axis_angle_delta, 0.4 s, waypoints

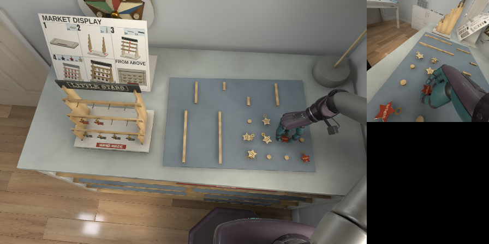R 474 -101 26, -34 2 -94, 5 100 1, 17, tips 15 24 124, 15 69 125, 7 43 74, -10 40 66, -21 39 60. Base. Camera 122 230 988, 38 7 -92, 9 -100 -4

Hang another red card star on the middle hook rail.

position: 0.0 0.0 -0.1; rotation: 0.63 0.78 0.00 0.1; gripper: 1.5; thumb: 0.0 0.3 0.0; index: -0.1 -0.2 0.0; middle: 0.0 0.0 0.0; ring: 0.0 0.0 0.0; little: 0.1 0.0 -0.1
base: 0.0 0.0 0.0
